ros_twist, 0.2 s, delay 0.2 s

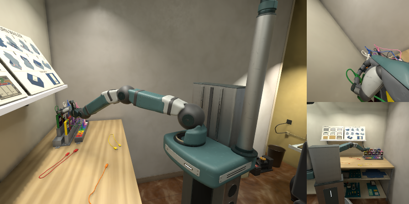R 595 -714 213, 94 -31 -16, -31 -95 2, 0, tips 18 37 105, 19 57 108, 6 45 63. Base. Camera 506 461 501, -48 -85 -20, -87 49 3

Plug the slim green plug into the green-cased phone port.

twist: {linear: {x: -0.005, y: -0.002, z: -0.002}, angular: {x: 0.00, y: 0.00, z: 0.00}}
gripper: {position: 0.000}
thumb: {thumb_x: 0.000, thumb_y: 0.000, thumb_z: 0.000}
index: {index_x: 0.000, index_y: 0.000, index_z: 0.000}
middle: {middle_x: 0.000, middle_y: 0.000, middle_z: 0.000}
cmd_vel: {linear: {x: 0.000, y: 0.000}, angular: {z: 0.00}}
